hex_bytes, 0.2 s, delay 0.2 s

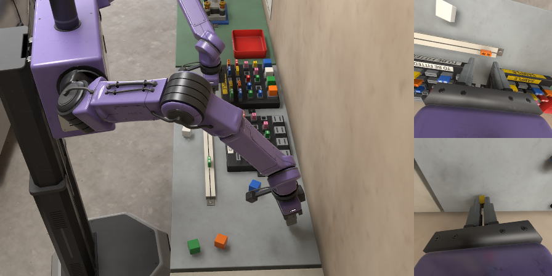R 220 1082 792, 21 98 5, -24 0 97, 11. L 5 1042 1254, 0 100 0, -3 0 100, 39. Base. Camera 1987, -1 70 72, 100 1 0

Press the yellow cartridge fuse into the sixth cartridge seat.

7359E27887A97F8661FFF80080080080080080096A800800800
